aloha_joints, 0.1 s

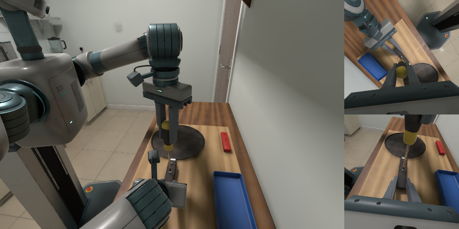R joints 73 82 -86 125 -69 44 -46, 473 -276 50, 19 68 -70, 96 -26 0, 29. L joints 106 -14 -84 76 105 -95 -43, 483 -238 215, 0 0 -100, -71 71 0, 29. Torso joints 605. Base. Camera 455 -623 505, 9 87 -49, 99 -12 -2
[1.856, -0.251, -1.471, 1.332, 1.830, -1.657, -0.749, 0.22, 1.272, 1.423, -1.502, 2.184, -1.202, 0.773, -0.799, 0.23, 0.605, 0.000, 0.000, 0.000]

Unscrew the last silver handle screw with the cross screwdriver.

[1.827, -0.252, -1.436, 1.335, 1.796, -1.693, -1.323, 0.00, 1.272, 1.423, -1.502, 2.183, -1.201, 0.773, -0.799, 0.00, 0.604, 0.000, 0.000, 0.000]
